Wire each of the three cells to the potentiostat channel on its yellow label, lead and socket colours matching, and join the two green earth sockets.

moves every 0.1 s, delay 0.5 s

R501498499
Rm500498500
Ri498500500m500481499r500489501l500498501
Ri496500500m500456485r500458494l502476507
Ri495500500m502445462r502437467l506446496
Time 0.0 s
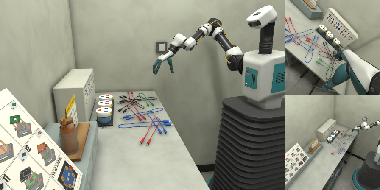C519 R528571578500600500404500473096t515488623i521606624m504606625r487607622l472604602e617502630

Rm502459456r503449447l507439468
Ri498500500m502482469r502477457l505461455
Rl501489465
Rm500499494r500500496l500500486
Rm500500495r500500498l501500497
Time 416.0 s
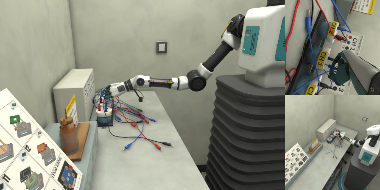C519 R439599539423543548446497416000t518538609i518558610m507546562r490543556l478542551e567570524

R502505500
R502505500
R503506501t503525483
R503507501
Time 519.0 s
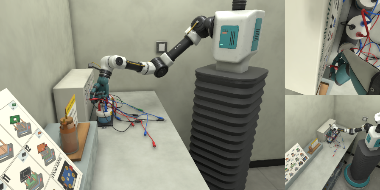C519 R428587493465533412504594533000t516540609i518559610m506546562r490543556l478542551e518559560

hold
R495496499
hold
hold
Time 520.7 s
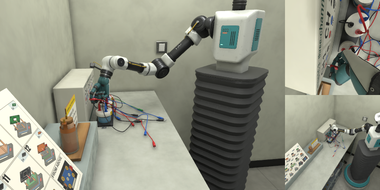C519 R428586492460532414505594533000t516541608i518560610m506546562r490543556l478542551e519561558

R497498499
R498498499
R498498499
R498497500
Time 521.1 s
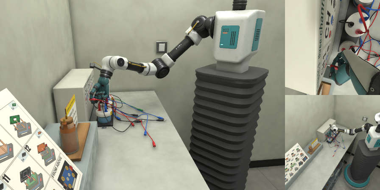C519 R428586492460532414505594533000t516541608i518560610m506546562r490543556l478542551e519561558

R497496501
R497495502
R497494502
R496494502
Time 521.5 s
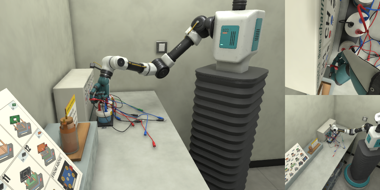C519 R428586492460532414505594533000t516541608i518560610m506546562r490543556l478542551e519561558

R495495502
R494495501
Rt506528477
hold
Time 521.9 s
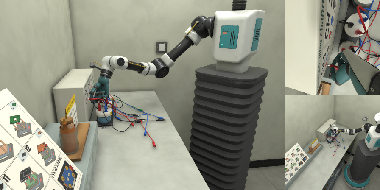C519 R428586493460532414505594533000t517541608i518560610m506546562r490543556l478542551e519561559

hold
hold
hold
hold
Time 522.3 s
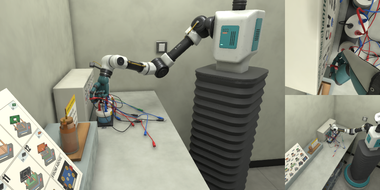C519 R428586493461532414505594533000t516541608i518560610m506546562r490543556l478542551e518560559

R498497499
hold
R499498499
R499498498
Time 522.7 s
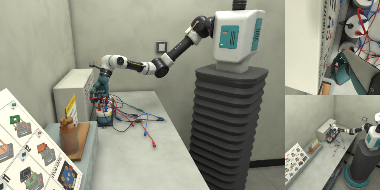C519 R428585493461532414505594533000t515542608i518561610m506546562r490543556l478542551e518560559

R498499497
R498499497
R497499498
R496499498
hold
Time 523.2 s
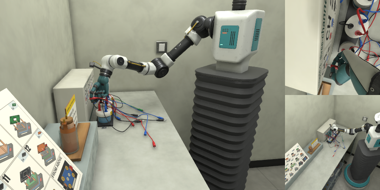C519 R428586493460532414505594533000t515541608i518561610m506546562r490543556l478542551e519560559

hold
hold
R500498499
R504499499
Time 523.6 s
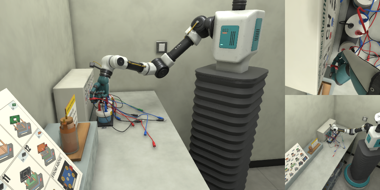C519 R428586493460532414505594533000t515541608i518561610m506546562r490543556l478542551e519560559

R507500498
R509500498t506526480i507471480
R509500499t505522484i506475484r499501499l500501499
R508500499t504518488i505478488m500500499
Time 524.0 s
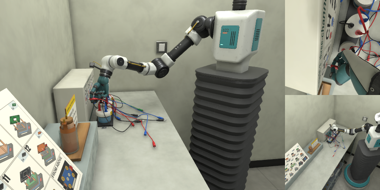C519 R428586493460532414505594533000t515542608i518561610m506546562r490543556l478542551e519560559

R506499499t503516490i504481490
R504500499t503517489
Rm500500501l501500501
hold
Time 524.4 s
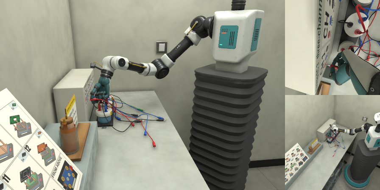C519 R429587492460532414505594533000t516541608i518560610m506546562r490543556l478542551e520562560

hold
Rt503517489r500499501l500499500
hold
R503498500
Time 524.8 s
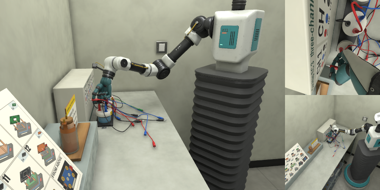C519 R431587492460532414504594533000t516540609i518560611m506546561r489544555l478543550e521563561

hold
hold
R502498500499500500500t504519487i505480487
Rt504522485i505477485
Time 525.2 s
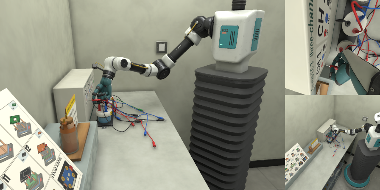C519 R432587492460532414505594533000t516540609i518559611m506546562r490543555l478542550e521563561

Rt505524482i506475483
Rt505526480i506474481
Rt506528478i507472479
Rt506529476i507471477
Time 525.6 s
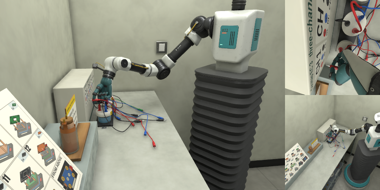C519 R432587492460532414504594533000t516540609i518559611m506546562r490543556l477542550e521563561

hold
hold
hold
hold
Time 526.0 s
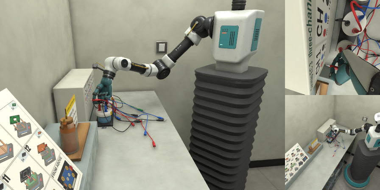C519 R432587492460532414505594533000t516540609i518559611m506546562r490543556l477542550e521563561

hold
R499497500
R497495501
R496495501t506527479i506472479
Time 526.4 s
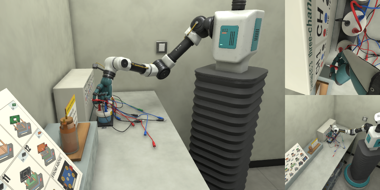C519 R432587492460532414505594533000t516541609i518560611m506546562r490543556l477542550e521563561

R496496501t505523483i505475483m500500499r500501499l501501500
R496497501t504519487i504479487r500501498l500501499
R496497500t504516489i503482489r500501499
R496497499
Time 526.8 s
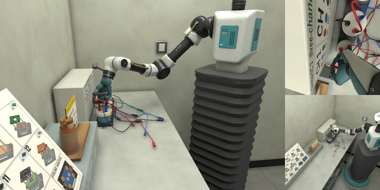C519 R431587492460532414505594533000t516541609i518560611m506546562r490543556l477542550e521563561

R497498499t504517489m500500501r500500501l501500501
R498498499t504518488i503481488
R498498499500500500500t505521486i503479487l501499501
Rt506523484i504477485
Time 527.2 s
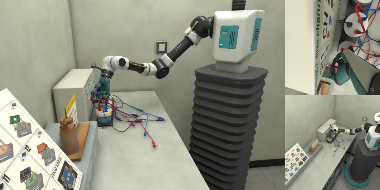C519 R429586492460532414505594533000t516540609i518559611m506546561r490544555l477542550e520561560

Rt507525481i506475482
R500498500t508528478i507472479
R501498500t508529477i507471478
R502499500
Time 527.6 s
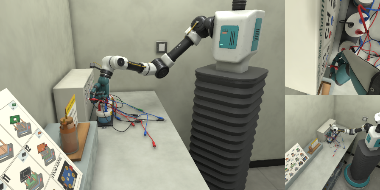C519 R428586492460532414505594532000t515540609i518559610m506546562r490544556l478542550e519561559

R503500499
R502500498t507527479i506472480
R501499497t506523483i505476484m500500499r500500499l500501499
R500498498t505519487i504479487
